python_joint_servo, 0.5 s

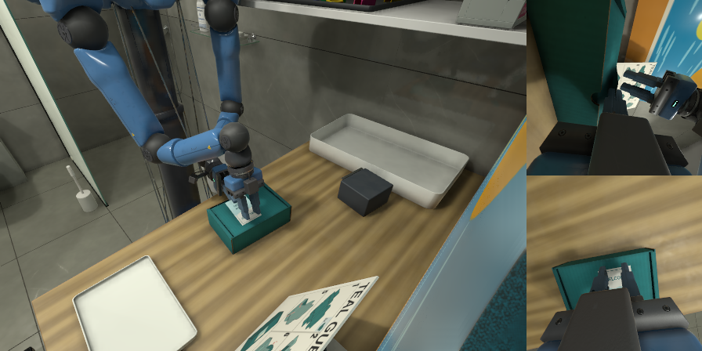R joints -23 21 98 -7 -105 23, 564 -41 107, 26 -1 -96, -6 -100 0, 26. L joints -51 -11 99 99 44 -6, 476 -33 85, 98 -12 -14, 14 -2 99, 0. Torso joints 770. Base. Camera 1010 -358 668, -61 50 -62, 63 77 0
right.servo_j([-0.394, 0.364, 1.714, -0.115, -1.831, 0.409])
right.gripper.move(0.026)
left.servo_j([-0.898, -0.193, 1.732, 1.736, 0.776, -0.101])
left.gripper.move(0.000)
torso.move(0.770)
base.move(0.000, 0.000, 0.000)

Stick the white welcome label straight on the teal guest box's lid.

right.servo_j([-0.398, 0.350, 1.651, -0.114, -1.765, 0.423])
left.servo_j([-0.896, -0.194, 1.733, 1.739, 0.773, -0.102])
left.gripper.move(0.002)
